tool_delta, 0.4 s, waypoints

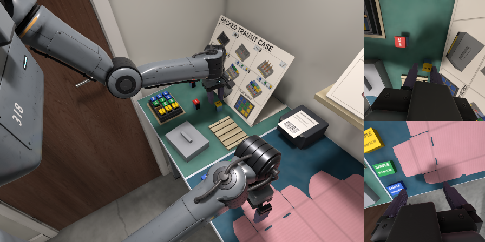R 95 605 235, 0 100 0, 37 0 -93, 94. L 54 670 692, -1 100 -1, 93 1 38, 34. Base. Camera 739, -10 75 65, 99 13 0

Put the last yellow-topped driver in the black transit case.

R499500500500500500500 L494509505499501500500 B500500500
